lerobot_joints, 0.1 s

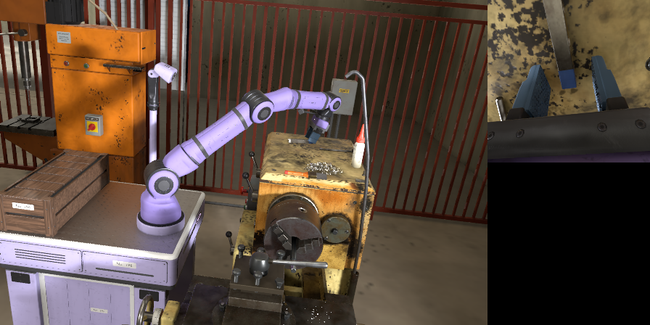R joints -24 48 25 51 -7 100 -148, 816 358 1250, -34 -6 -94, -19 98 1, 49. Camera 652 -1535 1810, -7 93 -35, 99 10 8
{"j1.pos": -23.7, "j2.pos": 48.0, "j3.pos": 24.7, "j4.pos": 51.3, "j5.pos": -7.3, "j6.pos": 100.5, "j7.pos": -147.8, "grip.pos": 52}

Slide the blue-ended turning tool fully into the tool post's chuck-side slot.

{"j1.pos": -23.6, "j2.pos": 47.7, "j3.pos": 24.7, "j4.pos": 52.0, "j5.pos": -7.3, "j6.pos": 100.1, "j7.pos": -147.7, "grip.pos": 52}
